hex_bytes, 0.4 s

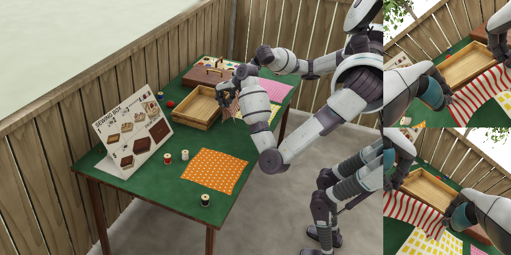R 279 1007 1795, 1 100 0, -89 1 45, 0, tips 26 55 152, 30 73 153, 10 62 155. L 179 1007 1629, 1 100 -1, 89 -1 -45, 0, tips 21 -42 152, 30 -57 153, 10 -56 152. Base. Camera 1158, 0 58 81, 100 -1 0

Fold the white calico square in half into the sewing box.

7D680E806800800800FFF80080080080080080080080080082B7E77FD800800800FFF800800800800800800800800800800800800
